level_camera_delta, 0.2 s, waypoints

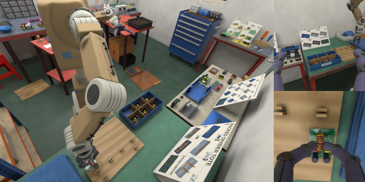R -151 762 222, 2 100 2, -70 3 -71, 10, tips 0 -12 146, 0 14 146. L -42 426 1012, 43 7 -90, -90 1 -43, 126, tips 0 75 146, 0 -74 147. Base. Camera 812, 8 71 70, 99 -12 0

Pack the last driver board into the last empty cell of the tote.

R500474500500500500490t500515493i500478490 L500500500500500500500 B500500500
